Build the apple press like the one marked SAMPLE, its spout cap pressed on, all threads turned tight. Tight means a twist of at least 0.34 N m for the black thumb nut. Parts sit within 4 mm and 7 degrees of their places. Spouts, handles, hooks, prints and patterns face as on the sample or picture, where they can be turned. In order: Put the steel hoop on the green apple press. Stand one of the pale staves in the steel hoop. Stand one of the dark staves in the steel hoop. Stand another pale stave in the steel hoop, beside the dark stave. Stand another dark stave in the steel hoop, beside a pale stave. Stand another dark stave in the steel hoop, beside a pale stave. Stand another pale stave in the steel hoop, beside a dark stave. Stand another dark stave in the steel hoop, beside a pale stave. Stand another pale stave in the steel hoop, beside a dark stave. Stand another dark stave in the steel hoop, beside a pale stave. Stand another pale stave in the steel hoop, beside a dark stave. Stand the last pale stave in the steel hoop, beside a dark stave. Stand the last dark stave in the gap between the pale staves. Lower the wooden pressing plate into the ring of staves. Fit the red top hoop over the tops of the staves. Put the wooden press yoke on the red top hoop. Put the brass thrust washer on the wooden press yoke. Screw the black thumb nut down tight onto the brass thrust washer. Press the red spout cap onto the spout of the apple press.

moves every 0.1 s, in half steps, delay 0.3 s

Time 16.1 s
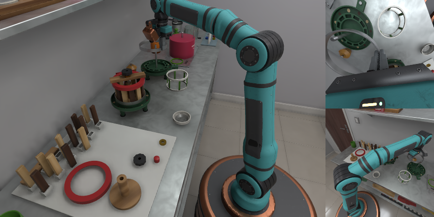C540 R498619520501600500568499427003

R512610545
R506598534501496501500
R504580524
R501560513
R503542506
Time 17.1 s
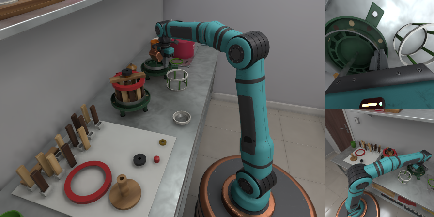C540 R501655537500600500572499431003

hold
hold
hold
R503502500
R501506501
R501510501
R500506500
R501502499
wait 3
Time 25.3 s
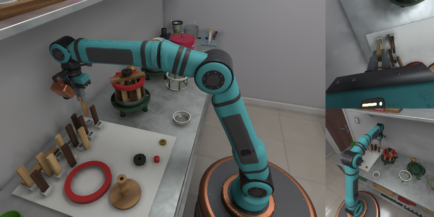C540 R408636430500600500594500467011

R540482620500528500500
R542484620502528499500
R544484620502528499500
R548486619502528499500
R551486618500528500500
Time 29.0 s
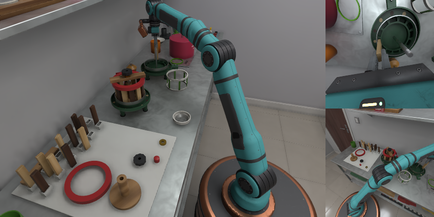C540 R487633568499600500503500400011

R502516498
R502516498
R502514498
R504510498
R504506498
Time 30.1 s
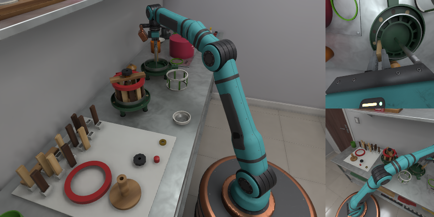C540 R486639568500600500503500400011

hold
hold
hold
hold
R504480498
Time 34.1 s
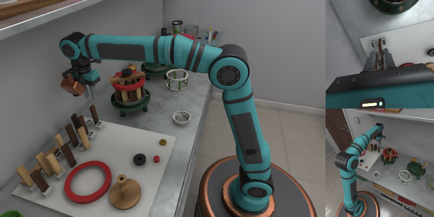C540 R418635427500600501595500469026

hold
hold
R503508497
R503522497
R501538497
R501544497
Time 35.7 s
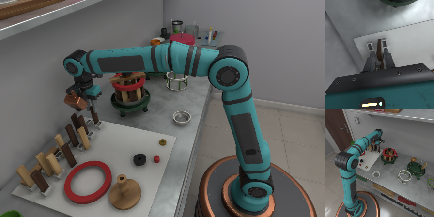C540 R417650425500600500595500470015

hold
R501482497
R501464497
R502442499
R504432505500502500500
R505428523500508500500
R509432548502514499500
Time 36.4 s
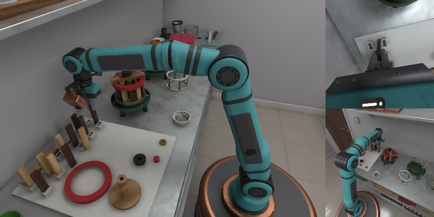C540 R417646425500600500595500470010

R513446582502522499500
R515460605500528500500
R517472622500532500500
R519478626501534502500
R520482627503536501500
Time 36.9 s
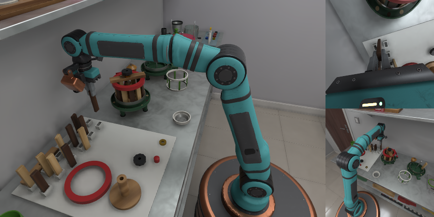C540 R418632435500600500592500460010

R519484629503536501500
R522484628502534499500
R527484626500534500500
R535484623500534500500
R546484620501534501500
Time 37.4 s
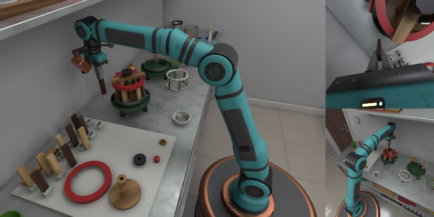C540 R422628464500600500577500437010

R555486617503536500500
R563486612503536500500
R568486610503536500500
R572488609500536500500
R574488607500538500500
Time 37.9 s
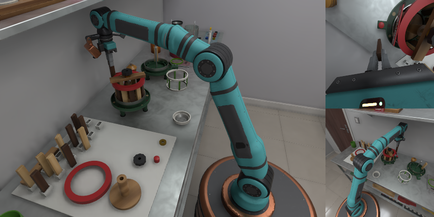C540 R431625492499600500557500418010

R576490607500538500500
R576488606502538501500
R577488606502538501500
R578488604502538501500
R577490603500540498500
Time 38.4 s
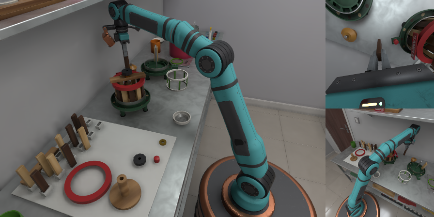C540 R447623518499600500531500405010

R579490604500540498500
R581490602500540500500
R587488599502540500500
R591490591502540500500
R599492570502542500500
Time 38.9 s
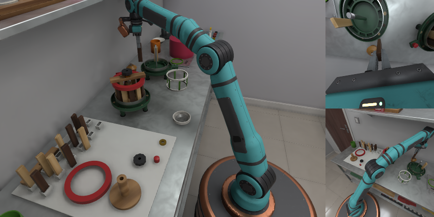C540 R464622542500600500500500400010

R605500549500540500500
R603512527500538500500
R589526517500534500500
R555540522502528499500
R524546531502520499500
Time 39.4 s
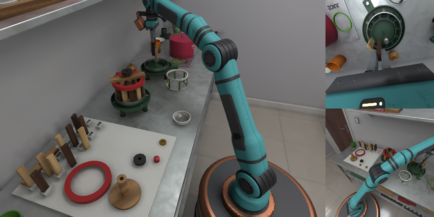C540 R486621559499600500468500405010

R504544531
R501536520500504500500
R501518506
hold
hold
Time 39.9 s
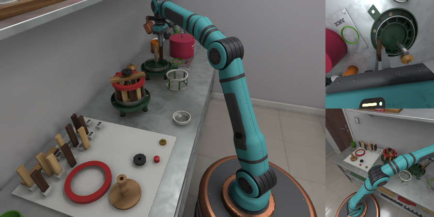C540 R495631565500600501452501412010

hold
R502504499
R502512499
R502518499
R502518499
R502516499
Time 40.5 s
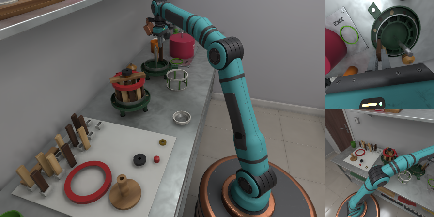C540 R495633566500600501452501412010

R502516499
R502514499
R504510498
R503506496
hold
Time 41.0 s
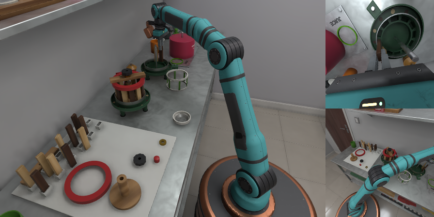C540 R495637566500600501452501412010

R502498499
hold
hold
R502498499500500500515
hold
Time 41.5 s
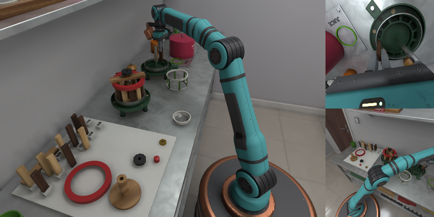C540 R495639566500600501452501412010

hold
hold
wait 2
R504480498
R501460497
R492440498501504502500
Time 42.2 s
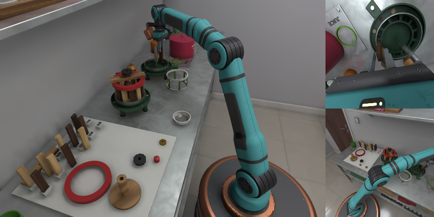C540 R494639566500600501452501412025

R477432495501508502500
R450442480500516500500
R426456460500522500500
R413472431500526500500
R416480410500528500500
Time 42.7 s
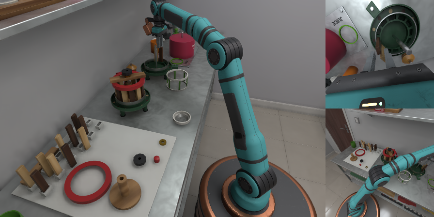C540 R493631566499600501450501413025

R428484394498530501500
R436488388498530501500
R442492383499530501500
R443492382500530500500
R446492382500530500500
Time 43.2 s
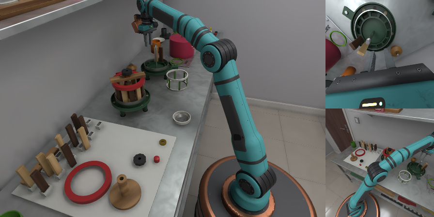C540 R475624550500600501434501425025

R446492381499528502500
R447492381499528502500
R447492380499528502500
R448492380500530500500
R449492379500530500500
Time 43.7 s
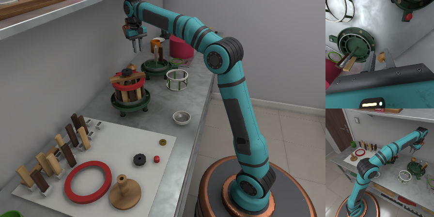C540 R461623524500600501418501443025

R449492380499530502500
R451492379499528502500
R451492380499528502500
R453492378500528500500
R455494376500530500500
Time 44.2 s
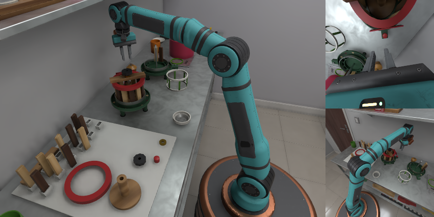C540 R449622497500600501407500463025

R458496377498530501500
R461498374498530502500
R463500376498528502500
R466502374500528500500
R466506374500528500500
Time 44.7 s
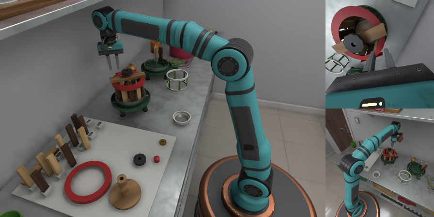C540 R437622469500600501401500486025

R469508372498530500500
R469510373498530502500
R470512372498530500500
R472514373500528500500
R470516373500528500500
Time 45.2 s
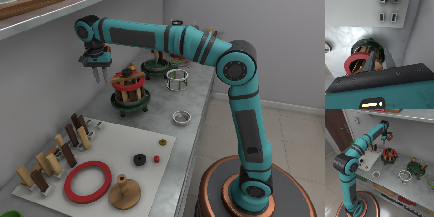C540 R429623440500600501400500509025

R471516375499528502500
R471520375498528501500
R475526380498528501500
R478538397498524501500
R484546419498518501500
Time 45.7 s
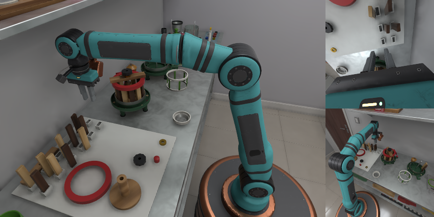C540 R421627412500600501405500532025

R492546451498510501500
R496538475
R501522493500502500500
hold
R502500499
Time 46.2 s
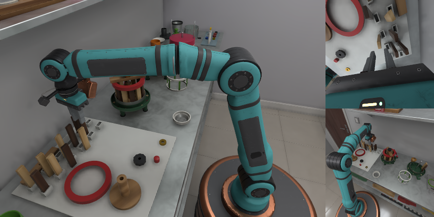C540 R416636391500600500412500547025

hold
hold
R502506499500502500500
R500518500500506500500
R499536498500506500500
R499546498500506500500
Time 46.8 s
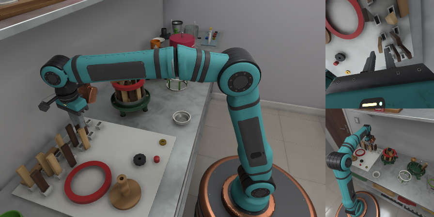C540 R416639390500600500412500548025

R501542497
R503530498
R503514498
hold
hold
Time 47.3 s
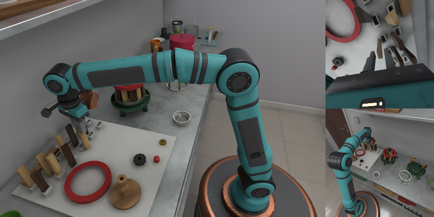C540 R416647390500600500414500551025

R502498499500500500475
hold
hold
hold
hold
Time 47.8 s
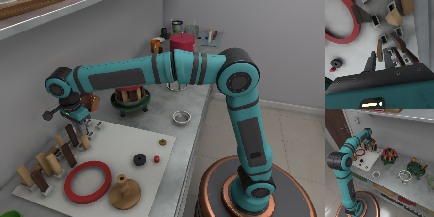C540 R416650389500600500414500552011

hold
R503482501
R503464501
R504442500
R507432500
R523430514500496500500
R543434533500492500500
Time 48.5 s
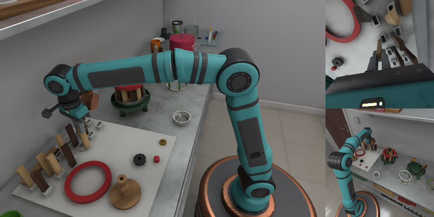C540 R416646390500600500414500552010

R569448554500486500500
R587460568500482500500
R597474577500480500500
R599480580500480500500
R601484581502482499500
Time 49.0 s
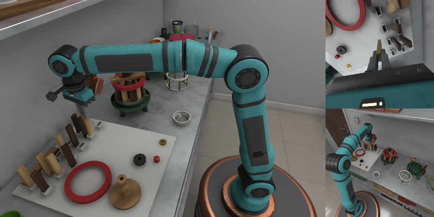C540 R424633397500600500411500546010

R600486581502482499500
R600486581502480499500
R600488583502480499500
R599488584502480499500
R597490585502480499500
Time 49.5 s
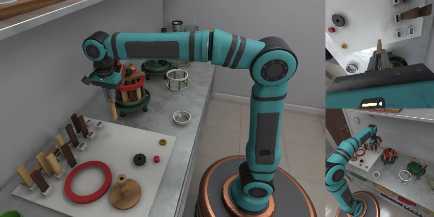C540 R446629415500600500405500532010

R594490588500480500500
R591490591500480500500
R585488596502480500500
R576490604502480500500
R565490609502480500500
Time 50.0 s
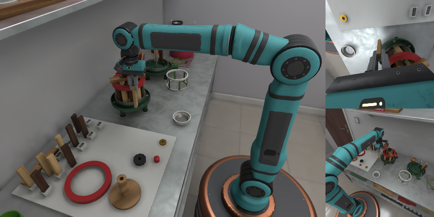C540 R468627435500600499401500517010

R554490616502478500500
R545490620502478500500
R536490623502478500500
R530492625502480498500
R526492627502480498500
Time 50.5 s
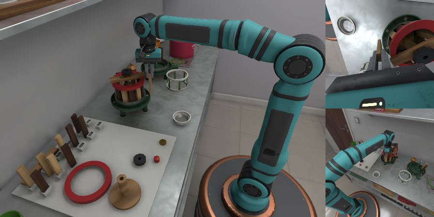C540 R483625459500600500400500500010

R523494626502480500500
R524494628500480500500
R522494627502480500500
R521494628502480500500
R520496625502480500500
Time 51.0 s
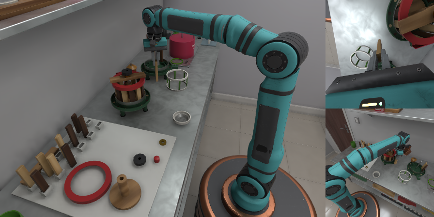C540 R490624488500600500401500484010

R520496625500480500500
R520498626501478498500
R521498626501478498500
R521500626502480501500
R521502625502480501500
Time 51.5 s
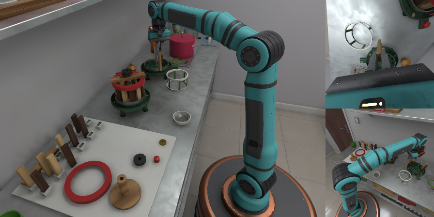C540 R494624517500600500405500468010

R522508621502482501500
R522514617500482500500
R522524597500486500500
R519530574500490500500
R514530543503494499500
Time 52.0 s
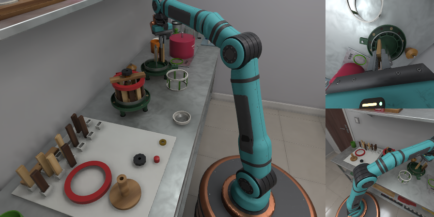C540 R498625546500600500412500453010

R510526522
R506516506
hold
hold
hold
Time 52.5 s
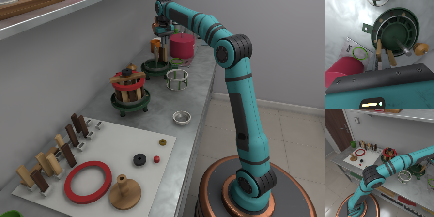C540 R501632559501600501415501448010

R501504498
R501512498
R501518498
R503518499
R503516499
R503516499
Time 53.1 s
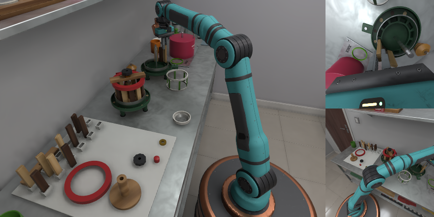C540 R501634560501600501415501448010

R503514499
R501512498
hold
hold
R503498499
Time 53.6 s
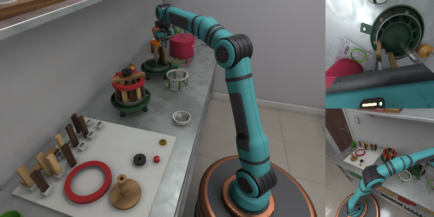C540 R501638560500600501415501448010

hold
hold
R503498499500500500515
hold
hold
hold
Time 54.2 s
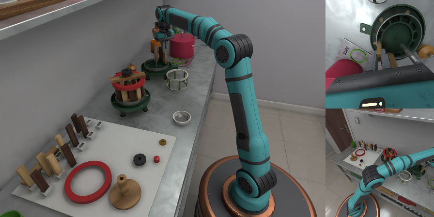C540 R501639560500600501415501448010

hold
hold
R502494497
R502478497
R502460497
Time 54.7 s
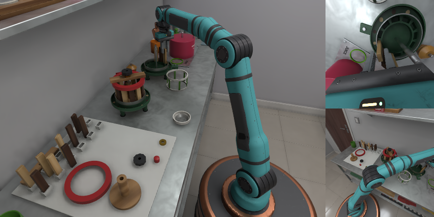C540 R501639560501600501415501448025

R504440486500502500500
R501432468500506500500
R487438436500512500500
R469454407499516502500
R448472393499518502500
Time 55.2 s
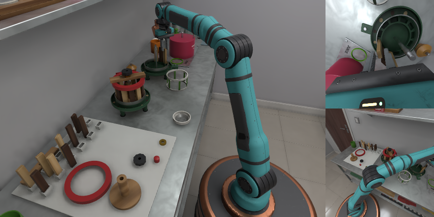C540 R501634559501600501415501448025

R434480390500520500500
R424488393500520500500
R418490395500520500500
R418490394499520502500
R418488396499522502500
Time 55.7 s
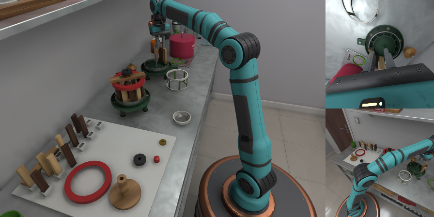C540 R493624540500600501409500459025

R417490397499522502500
R416492397500520500500
R418492396500520500500
R418492395500520502500
R419492396500520502500
